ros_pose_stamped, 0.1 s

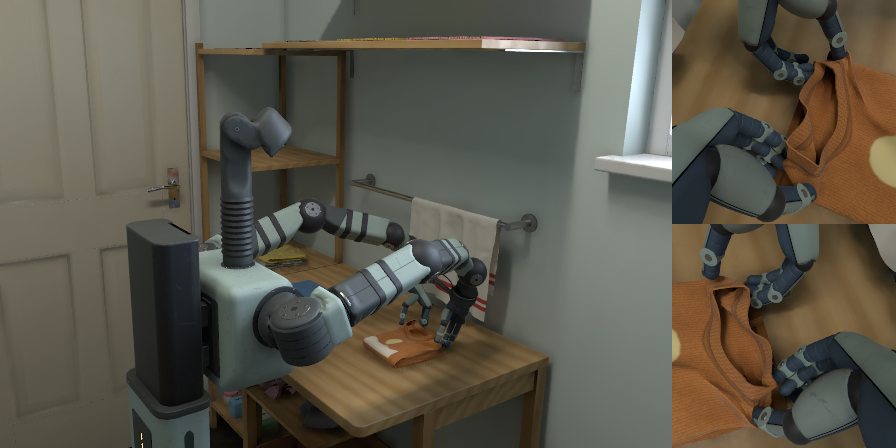R 571 -66 40, -57 -1 -82, 70 53 -49, 22, tips 12 22 105, 18 57 105, 3 57 105, -11 58 102. L 565 40 44, -58 1 -82, -68 54 49, 24, tips 12 -21 105, 18 -58 105, 3 -57 105, -11 -58 102. Base. Camera -518 -1143 726, 56 79 -25, 82 -58 1
right_pose: {position: {x: 0.5708, y: -0.0661, z: 0.0400}, orientation: {x: -0.464, y: -0.834, z: 0.149, w: 0.259}}
right_gripper: {position: 0.0224}
right_thumb: {thumb_x: 0.0124, thumb_y: 0.0219, thumb_z: 0.1046}
right_index: {index_x: 0.0179, index_y: 0.0569, index_z: 0.1052}
right_middle: {middle_x: 0.0031, middle_y: 0.0569, middle_z: 0.1054}
right_ring: {ring_x: -0.0106, ring_y: 0.0577, ring_z: 0.1021}
left_pose: {position: {x: 0.5648, y: 0.0402, z: 0.0442}, orientation: {x: 0.453, y: -0.838, z: -0.149, w: 0.264}}
left_gripper: {position: 0.0237}
left_thumb: {thumb_x: 0.0124, thumb_y: -0.0212, thumb_z: 0.1045}
left_index: {index_x: 0.0177, index_y: -0.0576, index_z: 0.1054}
left_middle: {middle_x: 0.0032, middle_y: -0.0575, middle_z: 0.1051}
left_ring: {ring_x: -0.0108, ring_y: -0.0581, ring_z: 0.1020}
base: {forward: 0.0000, left: 0.0000, turn_left: 0.000}

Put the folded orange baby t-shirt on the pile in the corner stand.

right_pose: {position: {x: 0.5789, y: -0.0677, z: 0.0419}, orientation: {x: -0.467, y: -0.841, z: 0.135, w: 0.237}}
right_gripper: {position: 0.0265}
right_thumb: {thumb_x: 0.0125, thumb_y: 0.0197, thumb_z: 0.1046}
right_index: {index_x: 0.0179, index_y: 0.0589, index_z: 0.1053}
right_middle: {middle_x: 0.0031, middle_y: 0.0589, middle_z: 0.1055}
right_ring: {ring_x: -0.0106, ring_y: 0.0588, ring_z: 0.1021}
left_pose: {position: {x: 0.5723, y: 0.0404, z: 0.0461}, orientation: {x: 0.458, y: -0.845, z: -0.137, w: 0.241}}
left_gripper: {position: 0.0262}
left_thumb: {thumb_x: 0.0126, thumb_y: -0.0195, thumb_z: 0.1045}
left_index: {index_x: 0.0177, index_y: -0.0587, index_z: 0.1054}
left_middle: {middle_x: 0.0032, middle_y: -0.0585, middle_z: 0.1051}
left_ring: {ring_x: -0.0107, ring_y: -0.0595, ring_z: 0.1020}
base: {forward: -0.0002, left: -0.0001, turn_left: 0.000}
